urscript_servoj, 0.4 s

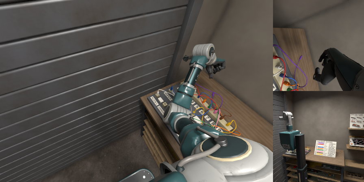R joints 34 18 45 87 -50 -86 -9, 372 -652 1059, -52 -24 -82, 40 -92 1, 11, tips 17 28 106, 18 65 108, 6 43 74, -10 40 66, -21 39 59. Torso joints 827. Base. Head -25 52. Camera 121 -37 1542, 56 -26 -79, -42 -91 0
servoj([0.5987, 0.3217, 0.7822, 1.5139, -0.8659, -1.4959, -0.1624])
rq_move(226)
set_thumb([0.017, 0.028, 0.106])
set_index([0.018, 0.065, 0.108])
set_middle([0.006, 0.043, 0.074])
set_ring([-0.010, 0.040, 0.066])
set_little([-0.021, 0.039, 0.059])
set_torso([0.827])
set_base([0.000, 0.000, 0.0000])
set_head([-0.4368, 0.9058])

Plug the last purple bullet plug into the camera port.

servoj([0.7396, 0.4150, 0.9480, 1.3341, -0.9076, -1.5020, 0.1959])
rq_move(225)
set_index([0.017, 0.066, 0.108])
set_ring([-0.010, 0.041, 0.066])
set_base([0.000, 0.000, 0.0002])
set_head([-0.4357, 0.9059])
